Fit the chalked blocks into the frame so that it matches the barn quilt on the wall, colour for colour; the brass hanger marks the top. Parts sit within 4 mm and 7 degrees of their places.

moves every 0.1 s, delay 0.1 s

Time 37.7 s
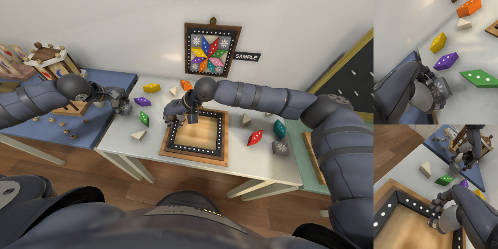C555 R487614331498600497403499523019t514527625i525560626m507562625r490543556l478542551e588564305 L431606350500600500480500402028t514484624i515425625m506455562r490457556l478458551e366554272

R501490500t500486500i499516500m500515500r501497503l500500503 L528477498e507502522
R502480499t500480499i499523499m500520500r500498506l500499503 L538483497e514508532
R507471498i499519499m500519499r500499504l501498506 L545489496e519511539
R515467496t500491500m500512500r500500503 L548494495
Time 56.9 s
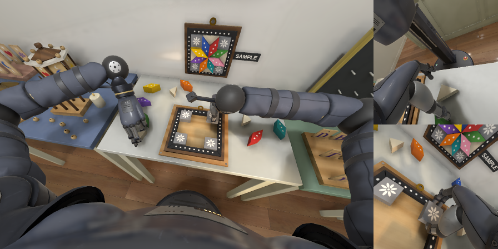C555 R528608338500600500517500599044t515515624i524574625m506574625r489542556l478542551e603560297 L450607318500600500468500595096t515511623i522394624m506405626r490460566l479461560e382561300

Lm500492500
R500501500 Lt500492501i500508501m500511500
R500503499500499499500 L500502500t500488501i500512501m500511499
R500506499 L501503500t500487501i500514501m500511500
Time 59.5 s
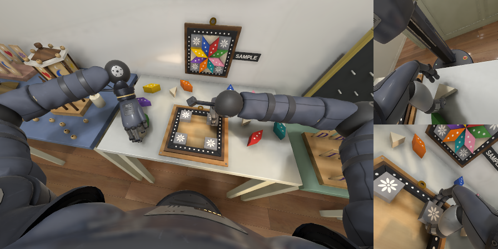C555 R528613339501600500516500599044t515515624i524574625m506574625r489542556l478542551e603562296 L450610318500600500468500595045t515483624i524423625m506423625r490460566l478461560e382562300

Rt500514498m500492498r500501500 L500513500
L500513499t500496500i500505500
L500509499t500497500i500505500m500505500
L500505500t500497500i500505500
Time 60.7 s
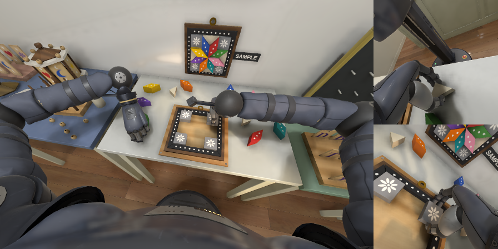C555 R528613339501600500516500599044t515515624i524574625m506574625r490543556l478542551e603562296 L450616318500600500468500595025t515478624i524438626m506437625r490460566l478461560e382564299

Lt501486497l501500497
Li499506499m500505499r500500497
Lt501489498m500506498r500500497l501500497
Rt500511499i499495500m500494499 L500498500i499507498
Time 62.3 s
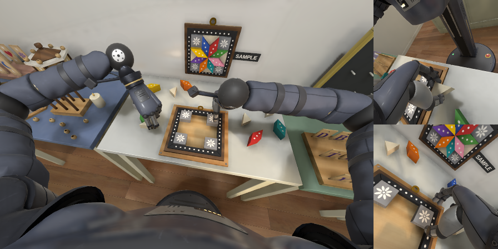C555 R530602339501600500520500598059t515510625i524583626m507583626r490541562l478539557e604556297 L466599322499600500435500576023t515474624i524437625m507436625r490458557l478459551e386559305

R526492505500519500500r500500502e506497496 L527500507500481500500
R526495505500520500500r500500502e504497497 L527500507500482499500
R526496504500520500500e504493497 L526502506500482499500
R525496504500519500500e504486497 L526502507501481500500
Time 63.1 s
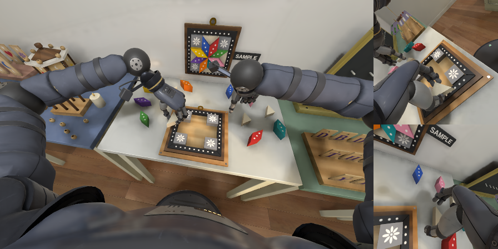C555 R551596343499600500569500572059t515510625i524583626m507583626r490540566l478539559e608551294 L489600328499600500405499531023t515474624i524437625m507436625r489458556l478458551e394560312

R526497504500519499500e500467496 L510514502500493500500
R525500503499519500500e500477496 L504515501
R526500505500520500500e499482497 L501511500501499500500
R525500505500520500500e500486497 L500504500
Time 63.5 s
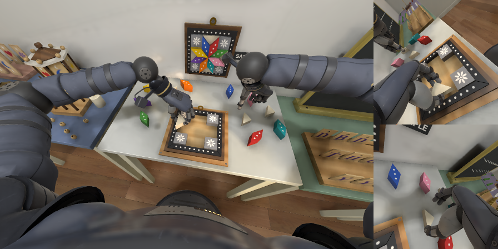C555 R562596344500600500587500550059t515510625i524583626m507583626r490540566l478539559e609536292 L494605329499600499402499519023t515474624i524437625m507436625r489458556l478458551e396561313

R525500504500519500500e499489498
R525500504500519500500e500492498
R525502504500519500500e498491499
R525502505500520500500e497492500
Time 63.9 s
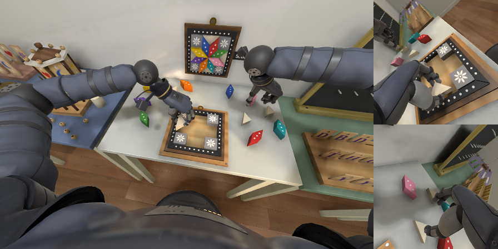C555 R573596346499600500597501523059t515510625i524583626m507583626r490540566l478539559e609531291 L494606329499600500402499518023t515474624i524437625m507436625r489458556l478458551e396561313

R525501505500520499500
R525502504500519499500
R526504504500519500500
R526505504500520500500
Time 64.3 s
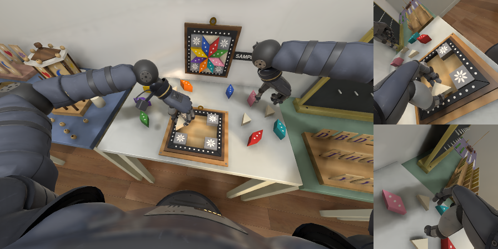C555 R585597348500600500600500491059t515510625i524583626m507583626r490540566l478539559e609531291 L494606329499600500402499518023t515474624i524437625m507436625r489458556l478458551e396561313

R526506504500519500500
R524508504500518500500
R519516504500515500500
R513524502500510499500e497511505
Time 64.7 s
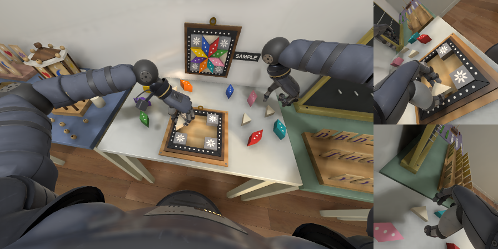C555 R595600350499600500593501464059t515510625i524583626m507583626r490540566l478539559e609535292 L494606329499600500402499518023t515474624i524437625m507436625r489458556l478458551e396561313

R506525501500505499500
R502520501
R500511500
hold
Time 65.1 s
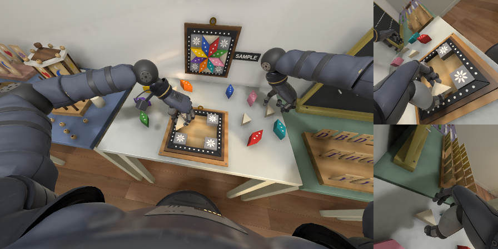C556 R598609351500600500590500457059t515510625i524583626m507583626r490540566l478539559e608539293 L494606329499600500402499518023t515474624i524437625m507436625r489458556l478458551e396561313

R499500499
hold
R500501500t500503500i500496500m500495500
R500507500t500504500 L500502500
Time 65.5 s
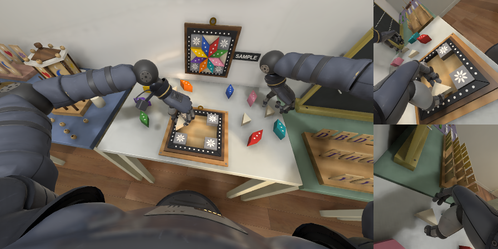C555 R598610351500600500591500458059t515510625i524583626m507583626r490540566l478539559e608539293 L494606329499600500402499518023t515474624i524437625m507436625r489458556l478458551e396561313

R500513500t500504500i500495500m500494500 L501505500500500501500
R500513500t500504500i500495500m500494500 L501508500
R500509500t500504500i500494500m500494500 L500509500
Rt500504500i500494500m500494500 L500509500
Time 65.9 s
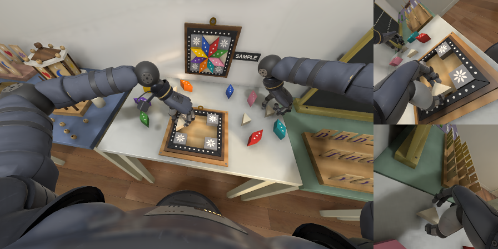C556 R598615351500600500591500458047t515514625i524577626m507576626r490540566l478539559e608542294 L494609329498600500402498518023t515474624i524437625m507436625r489458556l478458551e396563313

Rt500504500i500494500m500494500 L499509499
Rt500505500i500494500m500494500 L499507499
R500500500t500505500i500493500m500494500 L499504500
Rt500505500i500493500m500494500 L499502500
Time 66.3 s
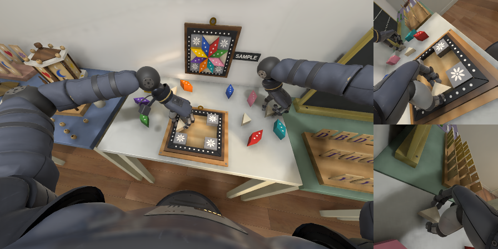C555 R598615351500600500591500458037t515518625i524571626m507569626r490540566l478539559e608542294 L494612329498600500402498518023t515474624i524437625m507436625r489458556l478458551e396564313

Rt500505500i500493500m500494500
Rt500506500i500493500m500494500 L500501500
Rt500501499i500493499m500494499
Rt500505499i499497499m500498499 L500500500
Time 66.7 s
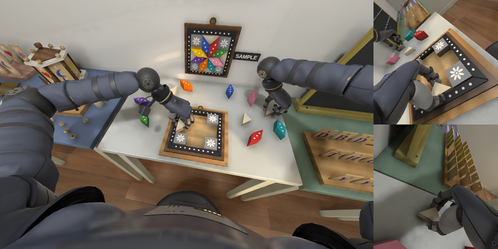C555 R598615351500600500591500458025t515523625i524563626m507563626r490540566l478539559e608542294 L494613329498600500402498518023t515474624i524437625m507436625r489458556l478458551e396564312

Rt501511497i499496498m499497497r500501498l501500498
Rt501518496i498496498m499496497r500500497
Rt501516497i499494498l501501497
Ri499493498m500494498r500500497
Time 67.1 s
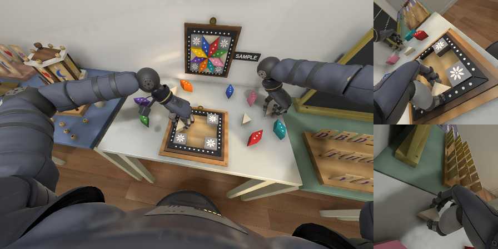C555 R598615351500600500591500458023t515525624i524563626m506562625r490540564l479539558e608542294 L494613329498600500402498519023t515474624i524437625m507436625r489458556l478458551e396564312

Rt501513497m500493498r500500497l501500498
Rl500500498
Rr500500497l500500498
R500498500 Lt501491498i499504499m500504499r500499500
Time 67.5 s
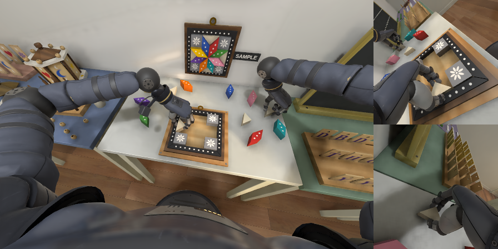C555 R598615351500600500591500458022t515525624i524562626m506562625r490540561l479540555e608542294 L494613329498600500402498518023t515474624i524437625m507436625r489458556l478458551e396564312

R500491500r500501497l500501498 Lt500497500i500501500m500501500
R499481500 Lt500501500i500499500m500499500r500501500
R499469499 Lt500502500i500498500m500498500r500501500
R496462497500498500500r500501498l500501498e502480495 Lt500503500i500497500m500497500
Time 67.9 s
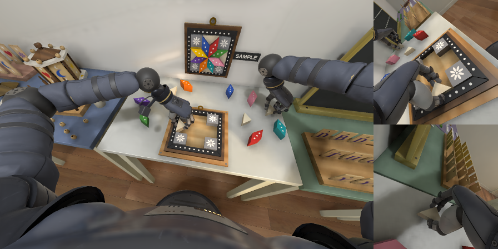C556 R598612351500600500591500458022t515525624i524562626m506562625r490541558l478541553e608540293 L494613329498600500402498518025t515475624i524436625m507435625r490457556l478458551e396564312

R485468492500491500500e501476494 Lt500504500i500496500m500496500
R473480488500484500500e499474494 L500498500t500511500i500487500m500487500r500500503l501502504
R468489485500481500500i498492498r500501499e498480496 L500491500t500508500r500501503l500501503
R467493484499481500500e499487497 L500483500t500505500r500501507l501502506
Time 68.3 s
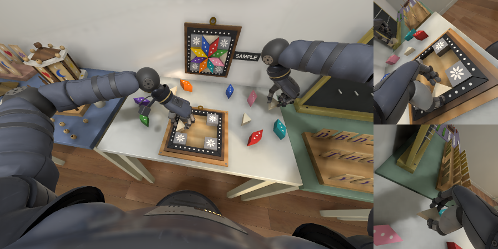C555 R592599348500600501595500469022t515525624i524562626m506562625r490541556l478542551e609531291 L494612329498600500402498518035t515480624i524430625m507430625r490458557l478459551e396564313

R467495484499481500500e498492499 L499474502500499500500
R467496485500481501500e497493500 L498469508500498500500l500500503
R467497485500481501500e496494501 L495474524500495500500r500500502l500500502
R467497485500481500500e495494502 L491483539500492500500r500500502
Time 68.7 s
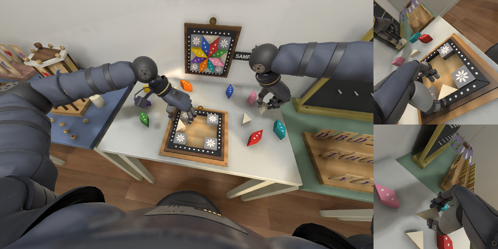C555 R576597340500600500600500500022t515525624i524562626m506562625r490542556l478542551e608526290 L493601332498600500401498516049t515485624i524421625m507421625r490459563l478460557e396559314

R467498486500481500500e494494503 L489491548500490499500r500500502
R467499486500481500500e493494504 L489495551500489499500r500500502l501500501
R467499485500481500500e492495505 L489497551500489500500
R467499484500480500500e490495506 L489499550500489500500l501500501
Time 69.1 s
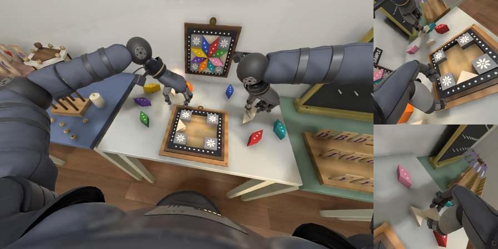C555 R563596335500600501597500525022t515525624i524562626m506562625r490542556l478542551e605524291 L490598349499600500400499504049t515485624i524421625m507421625r490460565l478461559e398558315

R468500484499481501500e489495506 L489501550501489500500
R468500485499481501500 L489504550501489500500
R467500485500481500500 L489507549501489500500
R467500485500481500500 L490511546501490500500
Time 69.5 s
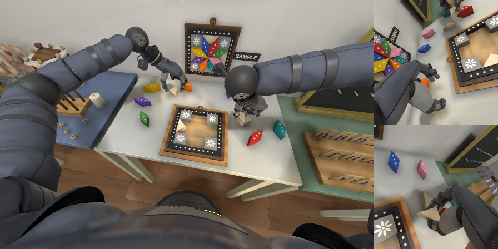C555 R548596328500600500584500554022t515525624i524562626m506562625r490542556l478542551e599521295 L484598373500600499401499485049t515485624i524421625m507421625r490460566l479461559e405558319

R467501485500481500500 L493518533501493500500
R467501485500481501500 L496524519501496500500
R467502484500481501500 L498524507
R468503484500480500500e481497508 L499519502
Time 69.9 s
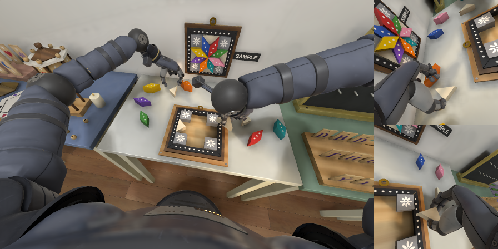C556 R535596322500600500568500573022t515525624i524562626m506562625r490542556l478542551e593521298 L482605385500600499403500477049t515485624i524421625m507421625r490460566l479461559e409561321

R468504485500480500500e479497508 L500511500e500502500
R467504485500481500500e478498509 L501504499500500500500
R467505484500481501500
R468506485500481501500e481509510
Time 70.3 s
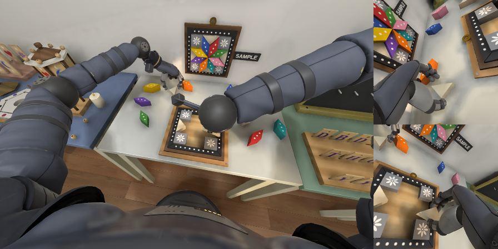C555 R521597316500600500544500590022t515525624i524562626m506562625r490542556l478542551e584520302 L482610386500600500403500477049t515485624i524421625m507421625r490460566l479461559e410562321

R472510487500483500500e482514511 L500500500
R477514489500486500500
R486517493 L500500500
R495517498500497501500
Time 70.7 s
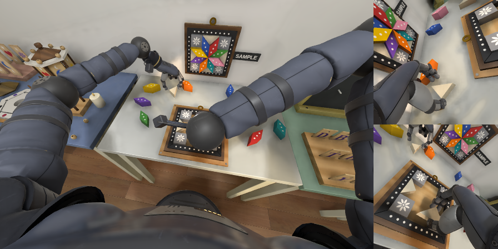C555 R509602310500600501521499598022t515525624i524562626m506562625r490542556l478542551e576524307 L482610386500600500403500477049t515485624i524421625m507421625r490460566l479461559e410562321

R500511500
hold
hold
hold
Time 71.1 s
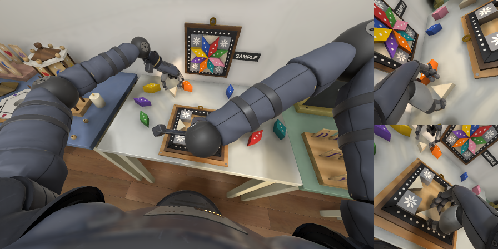C555 R508607310499600500518500598022t515525624i524562626m506562625r490542556l478542551e574528308 L482610386500600500403500477049t515485624i524421625m507421625r490460566l479461559e409562321

R500501500 L500507500t500496500i499504500m500504500
R500504501 L500513500t500495500i499505500m500505500
R500507501 L500514500t500495500i500505500m500505500
R500509500 L500509500t500495500i500505500m500505500
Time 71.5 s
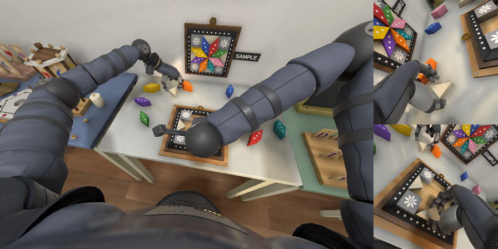C555 R508608310499600501518500598022t515525624i524562626m506562625r490542556l478542551e574529308 L482614386500600500403500477042t515482624i523425625m507425625r490460566l479461559e410564321

R500510499 Lt500496500i500505500m500505500
R500509499 Lt500496500i500505500m500505500
R500506499 L500500500t500496500i500505500m500505500
R500504499 Lt500495500i500505500m500505500
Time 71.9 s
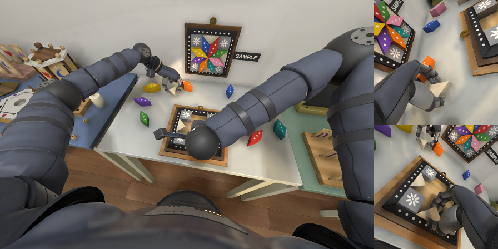C555 R508611310499600500518500598022t515525624i524562626m506562625r490542556l478542551e574531309 L482615386500600500403500477033t515478625i524430625m507430625r490460566l479461559e410565320

Lt500495500i500505500m500505500
R500502499 Lt499500500i500505500m500500499
Li500505500
Lt500501499i500505500m500500499
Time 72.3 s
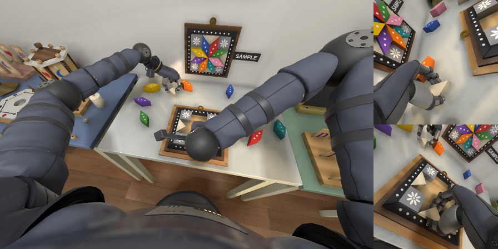C555 R508613309499600501518500598022t515525624i524562626m506562625r490542556l478542551e573532309 L482615386500600500403500477027t515476625i524437626m507432626r490460566l479461559e410565321

Li500506500
Li500506500m500500501
Li500506499m500499500
Li500507499
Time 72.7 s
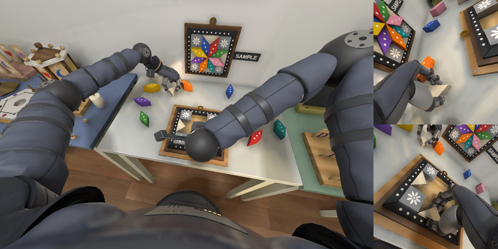C555 R508613309499600501518500598022t515525624i524562626m506562625r490542556l478542551e573532309 L482615386500600500403500477025t515477624i524442626m507432625r490460566l479461559e410565320

Lt500497500i500502499m500502499
Lt500493499i499502499m500504499r500500498l500500498
Rt500513497i498492497m500495498r499501500 Lr500500497
Ll500500497
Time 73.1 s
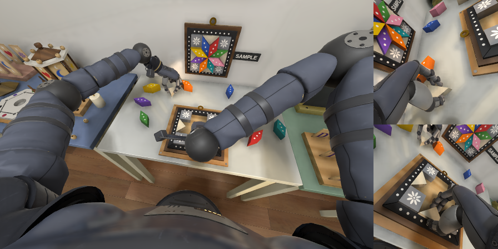C555 R508613309499600501518500598022t515525624i524562626m506562625r490542556l478542551e573532309 L482615386500600500403500477021t515476624i524445625m507433625r490459565l479461559e410565320

Lt501494499i499504499m499502500r500500497
Lt501492499m499503500r500500497l501499498
Li499505498m500503499l501499498
Lt501491498i499506498m500504499r500500497l501499498
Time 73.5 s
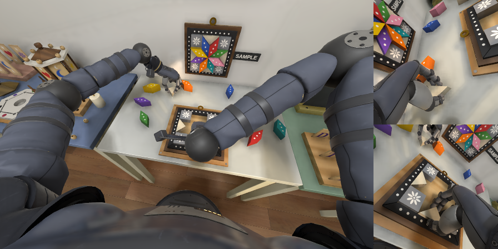C555 R508613309499600501518500598023t514525624i524562625m506562625r490543556l478542551e573532309 L482615386500600500403500477020t515475624i524445625m506434625r490460562l479460556e410565320

Lt501490498i499507498m500505499l500500498
Lr500499497l500500498
Ll500500498
Lt501489498r500499498l500499498
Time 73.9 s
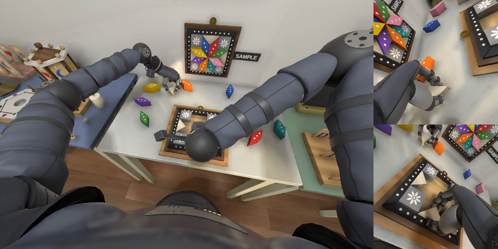C555 R508613309499600501518500598023t514525624i524562625m506562625r490543556l478542551e573532309 L482615386500600500403500477019t515474624i524446626m506435625r490459559l479460553e410565321

Lr500499498
Lm500504498l500499499
Lt501491498i499505498
Lt500497499i500502499m500501499r500500501
Lt500501500i500499500m500499500l500501501
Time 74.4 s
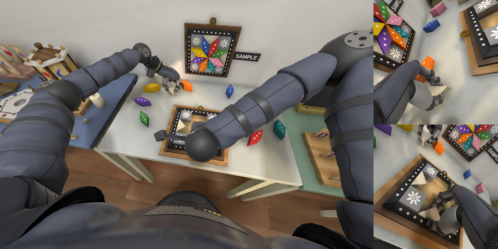C555 R508613309499600501518500598023t514525624i523562625m506562625r490543556l478542551e573532309 L482615386500600500403500477019t515475624i524446625m506435625r490458557l478458551e410565320

Lt500502500i500497500m500497500
Lt500503500i500496500m500496500
Lt500504500i500495500m500495500
Lt500511500i499486500m500489501r500502503l500500502
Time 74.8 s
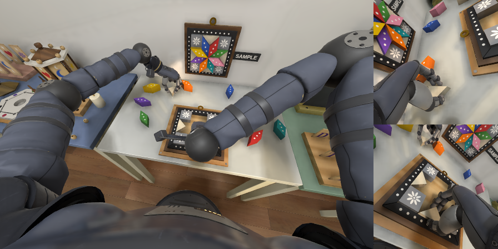C555 R508613309499600501518500598023t514525624i523562625m506562625r490543556l478542551e573532309 L482615386500600500403500477025t514477624i524443625m506432625r490458558l478459552e410565320

Li500480500m500489500r500501504
Lt501506500i499483500m500492500l501501505
Lt501501500i500489500r500500502
Lr500500502l500500503
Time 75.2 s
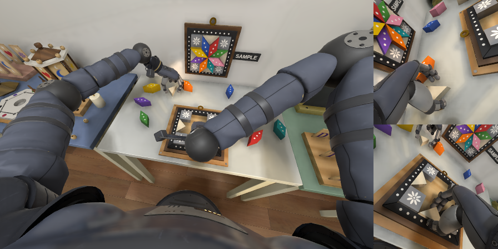C555 R508613309499600501518500598023t514525624i523562625m506562625r490543556l478542551e573532309 L482615386500600500403500477049t515486624i524424626m507421625r490459561l478460556e410565320

Lt500499500r500500502l500500502
Lr500500502
Lr500500502
L500499500r500500502l501500501
L499496501500502500500r500500502
L498493502500505500500l500501501
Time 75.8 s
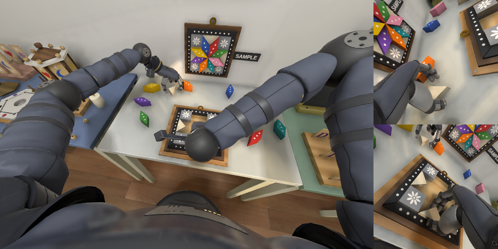C555 R508613309499600501518500598023t514525624i523562625m506562625r490543556l478542551e573532309 L482615386500600500403500477049t515486624i524421626m507421625r490460565l478460559e410565320

L497491503500507500500
L497490503500508500500
L497491503500507500500
L498493502500505500500
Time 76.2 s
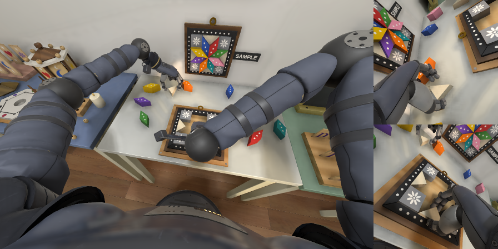C555 R508613309499600501518500598023t514525624i523562625m506562625r490543556l478542551e573532309 L481612387500600500401500486049t515486624i524421626m507421625r490460566l478461560e412564322

L499496501500503500500
hold
hold
Rt501510498i499494498m500496498 L500491500
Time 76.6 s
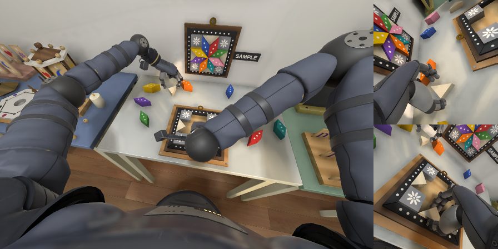C555 R508613309499600501518500598023t514525624i523562625m506562625r490543556l478542551e573532309 L480610388500600500400500491049t515486624i524421626m507421625r490460566l478461560e414563322

Rt500503499i500498499m500498499 L499483498
Rt500499500i500501500m500501500 L492478489500503500500
Rt500498500i500502500m500502500 L485478479500506500500
Rt500497500i500503500m500504500 L478480469500509500500e469490486
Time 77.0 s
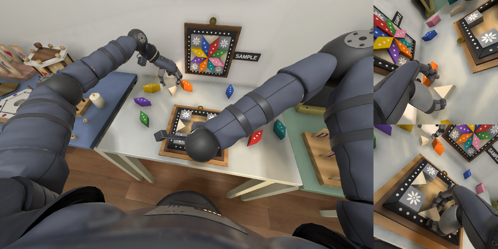C556 R508613309499600500518500598024t514523624i524563625m506563625r490543556l478542551e573532309 L479605386500600500400500492049t515485624i524421626m507421625r490460566l478461560e411561322

R500498500t500496500i500504500m500504500 L473484462500511500500
R500490500t500489500i500515500m500515500r500498503l501498502e502490498 L470488457499513500500
R500480501501499500500t501492500r501497504l500499503e503482495 L470489456499513500500
R498471505501497500500t501496500i500510500m500510500r500498506l501498506 L469492457499513500500
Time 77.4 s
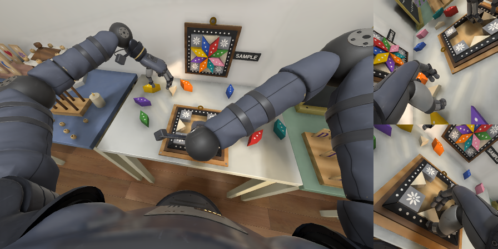C556 R508610309499600501518500598042t514516624i524573626m506573626r490542558l478541552e574529308 L467597369500600500400500510049t515485624i524421626m507421625r490460566l478461560e393558311

R495467512500494499500l500499504 L470495458499513500500
R491474525499489498500r500500503 L474498462499511500500
R486484536499484498500r500500502l500500502 L478501468499510500500
R485491542500481498500r500500502 L484506478499507500500
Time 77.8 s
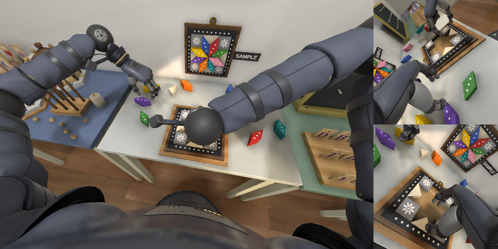C555 R506599315500600501509499600050t515514624i524579626m506579625r490540562l478540557e578523306 L456594354500600501403500525049t515485624i524421626m507421625r490460566l478461560e384557303

R485494543501480498500r500500502e505499498 L490509487499504500500
R485496542501480498500r500500502l501500502 L496507494
R484497542501480498500r500500502 L499503498500501500500
R484499542501481498500
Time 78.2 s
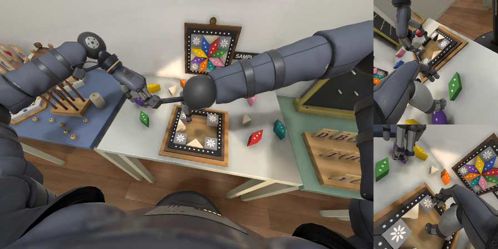C555 R499596333504600501481500598049t515515624i524579626m506579625r490540565l478540558e580523305 L451597347500600500405500532049t515485624i524421626m507421625r490460566l478461560e380558298

R485500542501481499500
R485501542501480499500e491508505
R484501542501480499500
R484502541502481499500
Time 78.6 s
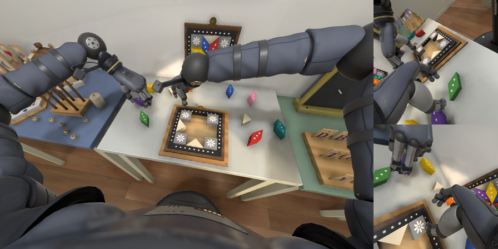C555 R493595351506600503454500589049t515515624i524579626m506579625r490540566l479539560e578526307 L451597347500600500405500532049t515485624i524421626m507421625r490460566l478461560e380558298

R484504541502481499500
R484505542502480498500
R484505542502480499500
R484507541502481499500
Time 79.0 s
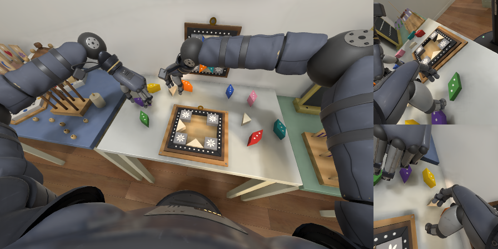C555 R486596369507600507431500572049t515515624i524579626m506579625r490540566l479539560e570534310 L451597347500600500405500532049t515485624i524421626m507421625r490460566l478461560e380558298

R485511539502481499500e463539506
R488521530502485499500
R493529520502490499500
R496528510502495499500
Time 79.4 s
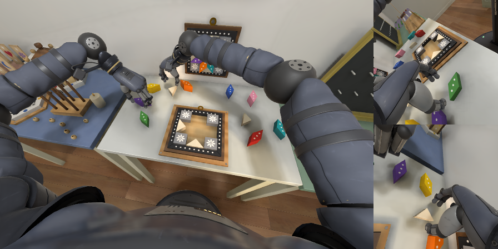C556 R481601385506599510415500552049t515515624i524579626m506579625r490540566l479539560e555549313 L451598347500600500405500532049t515485624i524421626m507421625r490460566l478461560e380558298

R498522503
R500512500
hold
hold
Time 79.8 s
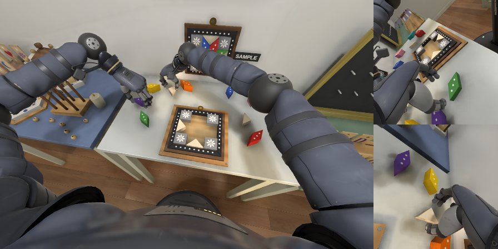C555 R480610387507599512412500548049t515515624i524579626m506579625r490540566l479539560e550555312 L451598347500600500405500532049t515485624i524421626m507421625r490460566l478461560e380558298

hold
R500507500t500505500i500495500m501495500
R500513500
R500514499t500505500i500494500m500495500
